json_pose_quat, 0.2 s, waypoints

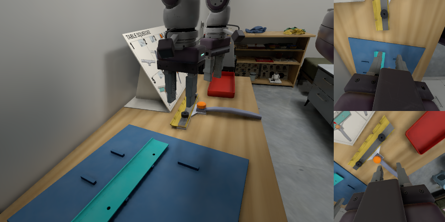R 385 -165 123, -1 0 -100, -42 -91 1, 40. L 408 67 133, 0 0 -100, -100 8 0, 40. Base. Camera 261 425 314, 40 -78 -48, -90 -44 -4
{"right": {"position": [0.385, -0.165, 0.123], "rotation": [0.002, 0.976, -0.217, -0.005], "gripper": 0.040}, "left": {"position": [0.408, 0.067, 0.133], "rotation": [0.001, -0.678, 0.735, 0.001], "gripper": 0.040}, "base": [0.000, 0.000, 0.000]}

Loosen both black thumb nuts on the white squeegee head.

{"right": {"position": [0.416, -0.181, 0.105], "rotation": [-0.001, 0.947, -0.322, -0.004]}, "left": {"position": [0.420, 0.021, 0.114], "rotation": [0.002, -0.326, 0.945, -0.001]}, "base": [0.000, -0.001, 0.001]}
